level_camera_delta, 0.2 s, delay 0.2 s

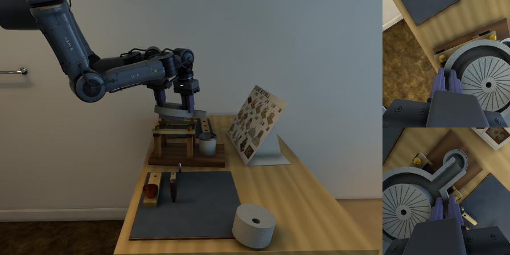R -11 296 1113, 11 99 12, 78 -1 -62, 13. L -134 295 1211, 10 98 14, 79 1 -62, 11. Base. Camera 528, 0 32 95, 100 1 0

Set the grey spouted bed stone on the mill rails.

R502517499501494501487 L497517493499494499489 B500500500
